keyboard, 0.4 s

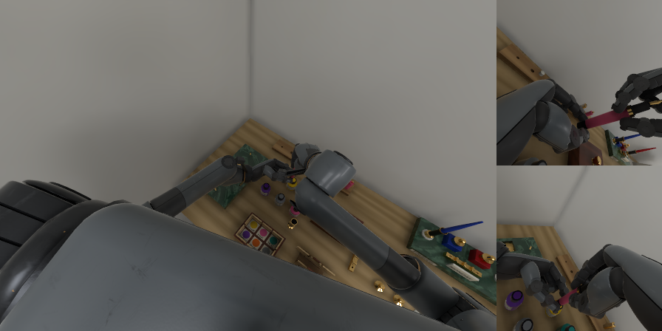R 148 519 290, -3 100 4, 10 -4 99, 6, tips 17 35 123, 24 57 124, 6 58 124, -14 43 57. L 144 593 295, 87 1 -50, -48 -28 -83, 0, tips 16 -35 123, 24 -58 125, 6 -45 63, -14 -43 57. Base. Head 20 60. Camera 730, 0 87 50, 100 0 0

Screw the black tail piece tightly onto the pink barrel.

R> r1 w1 e29 x6 L> x1
